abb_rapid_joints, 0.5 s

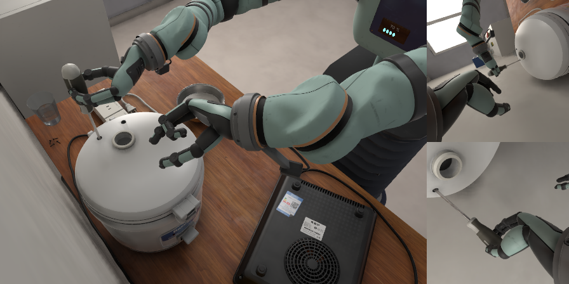R joints 65 45 -33 84 21 -54 -19, 744 -264 392, 79 -60 -9, 60 80 -2, 23, tips 13 20 104, 19 56 105, 6 56 105. L joints 127 24 -137 47 37 37 18, 723 -46 427, 85 -25 -47, 28 96 0, 15, tips 13 -20 104, 13 -59 105, 5 -37 62. Torso joints 242. Camera 834 185 778, -39 -45 -80, -76 65 1
T_ROB_R: MoveAbsJ [65.2,45.1,-33.4,83.6,21.0,-54.2,-18.9], vmax, fine, tool0;
T_ROB_R: g_MoveTo 23.3;
T_ROB_R: Set_thumb [12.8,20.1,104.5];
T_ROB_R: Set_index [19.5,56.1,105.4];
T_ROB_R: Set_middle [6.2,55.9,105.4];
T_ROB_L: MoveAbsJ [126.9,23.7,-137.2,47.2,36.5,37.1,18.2], vmax, fine, tool0;
T_ROB_L: g_MoveTo 15.4;
T_ROB_L: Set_thumb [12.8,-19.9,104.4];
T_ROB_L: Set_index [12.6,-59.0,105.0];
T_ROB_L: Set_middle [5.0,-36.8,62.5];
Set_torso [242.0];

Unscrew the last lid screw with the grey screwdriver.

T_ROB_R: MoveAbsJ [68.0,59.1,-45.2,82.1,41.8,-24.0,-39.2], vmax, fine, tool0;
T_ROB_R: g_MoveTo 8.5;
T_ROB_R: Set_thumb [17.8,38.8,98.7];
T_ROB_R: Set_index [18.9,46.2,102.5];
T_ROB_R: Set_middle [5.8,48.6,103.0];
T_ROB_L: MoveAbsJ [126.8,23.5,-137.4,46.7,36.4,37.4,18.5], vmax, fine, tool0;
T_ROB_L: g_MoveTo 15.1;
T_ROB_L: Set_thumb [13.0,-19.9,104.4];
T_ROB_L: Set_index [12.4,-59.2,105.0];
T_ROB_L: Set_middle [5.0,-36.7,62.8];
